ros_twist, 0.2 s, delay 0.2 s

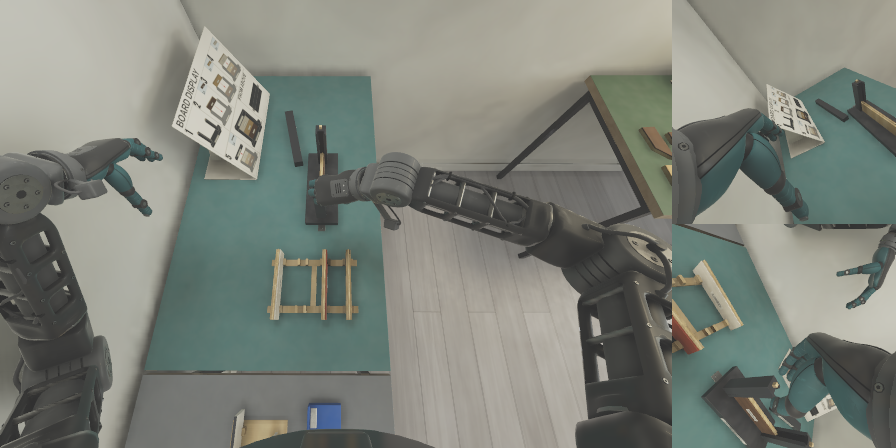R 513 9 240, 49 4 -87, -12 99 -2, 35, tips 15 22 124, 21 72 126, 4 71 125, -13 72 121. L 472 358 370, 6 -5 -100, -99 -9 -5, 96, tips 15 12 123, 21 -106 124, 4 -106 125, -13 -107 122. Base. Camera 217 0 789, 37 0 -93, 0 -100 0

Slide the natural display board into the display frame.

right_twist: {linear: {x: -0.199, y: -0.047, z: -0.096}, angular: {x: 0.04, y: -0.14, z: -0.04}}
right_gripper: {position: 0.035}
right_thumb: {thumb_x: 0.000, thumb_y: 0.000, thumb_z: 0.000}
right_index: {index_x: 0.000, index_y: 0.000, index_z: 0.000}
right_middle: {middle_x: 0.000, middle_y: 0.000, middle_z: 0.000}
right_ring: {ring_x: 0.000, ring_y: 0.000, ring_z: 0.000}
left_twist: {linear: {x: 0.000, y: 0.000, z: 0.000}, angular: {x: 0.00, y: 0.00, z: 0.00}}
left_gripper: {position: 0.096}
left_thumb: {thumb_x: 0.000, thumb_y: 0.000, thumb_z: 0.000}
left_index: {index_x: 0.000, index_y: 0.000, index_z: 0.000}
left_middle: {middle_x: 0.000, middle_y: 0.000, middle_z: 0.000}
left_ring: {ring_x: 0.000, ring_y: 0.000, ring_z: 0.000}
cmd_vel: {linear: {x: 0.000, y: 0.000}, angular: {z: 0.00}}
